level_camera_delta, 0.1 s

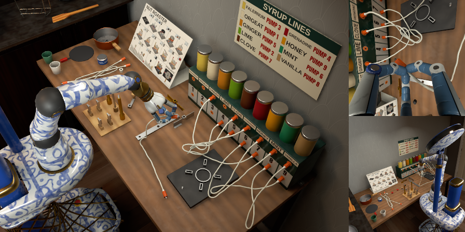R -21 1112 950, 57 82 -2, -82 57 1, 1, tips 0 -8 129, 9 1 134, -9 2 134. Base. Camera 1324, 0 76 65, 100 0 0

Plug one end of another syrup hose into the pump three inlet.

R511510543501470500504t500508495i477490479m522490480 B500500500
